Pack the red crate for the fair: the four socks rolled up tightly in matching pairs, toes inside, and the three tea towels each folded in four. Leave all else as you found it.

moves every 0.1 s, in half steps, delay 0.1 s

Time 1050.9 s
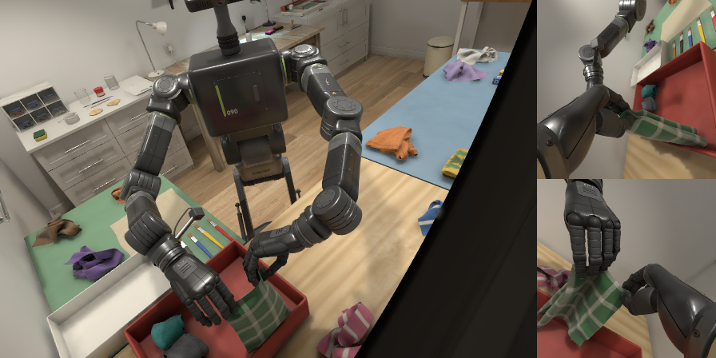C540 R448645323535588469565453440000t518546622i523560626m504553624r487550622l473552610e377634416 L467646339464586464592526472000t517455621i521440625m504443625r488445621l472445609e523606421

hold
hold
hold
hold
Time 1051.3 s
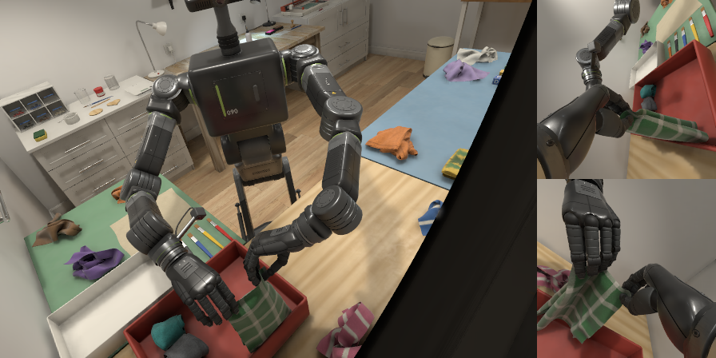C540 R449646323535588469565453440000t518546622i523560626m504553624r487550622l473552610e377635416 L467646339464586463592525468000t517455621i521440625m504443625r488446621l472445609e522606421

hold
R503496502 L503496507
hold
R502496504
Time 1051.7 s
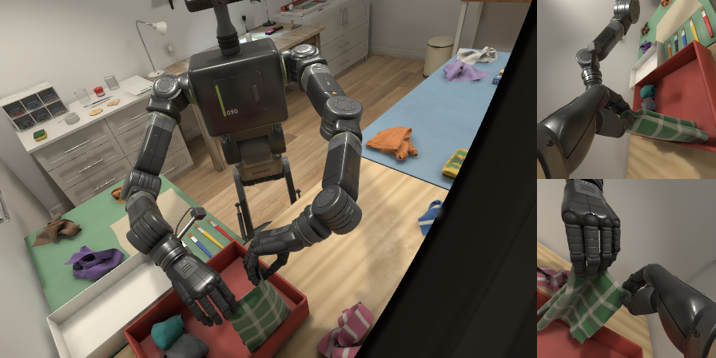C540 R449646323535588469565453440000t518546622i523560626m504553624r487550622l473552610e377635416 L467646340464586463592525468000t517455621i521440625m504443625r488446621l472445609e523606421

hold
L502498504
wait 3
L501496505498500499500
hold
